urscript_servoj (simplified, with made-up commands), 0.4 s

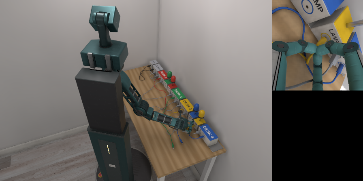R joints 93 23 58 43 -84 2, 196 -510 40, 43 -64 -64, -55 -75 38, 0, tips 0 -10 138, 4 2 135, -9 5 138. Torso joints 718. Base. Camera -833 -400 1287, 71 21 -67, 25 -97 -4
servoj([1.6223, 0.3957, 1.0087, 0.7528, -1.4737, 0.0374])
rq_move(254)
set_thumb([0.000, -0.010, 0.138])
set_index([0.004, 0.002, 0.135])
set_middle([-0.009, 0.005, 0.138])
set_torso([0.718])
set_base([0.000, 0.000, 0.0000])

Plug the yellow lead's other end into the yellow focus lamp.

servoj([1.5944, 0.4564, 0.9219, 0.7570, -1.4346, 0.0376])
rq_move(221)
set_thumb([0.000, 0.013, 0.116])
set_index([-0.019, -0.011, 0.107])
set_middle([0.018, -0.011, 0.107])
set_base([0.000, 0.000, -0.0004])
